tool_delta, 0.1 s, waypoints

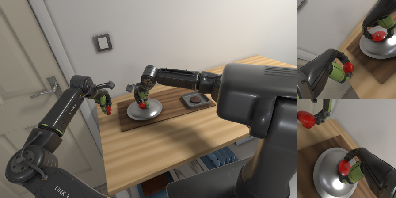R -98 481 696, 2 100 1, -56 0 83, 60, tips 15 8 124, 24 82 126, 7 83 126, -10 42 57, -22 41 51. L -267 439 628, 0 100 0, -2 0 -100, 32, tips 14 -22 124, 23 -69 125, 6 -69 125, -10 -43 56, -22 -42 51. Base. Camera 531, -8 55 83, 99 14 0

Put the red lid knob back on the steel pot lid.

R499500500500500501504t500499500i500504500m500503500r500498507l501498506 L500500500500500499486t502482496i500510498m500508498r500501501l500500500 B500500500
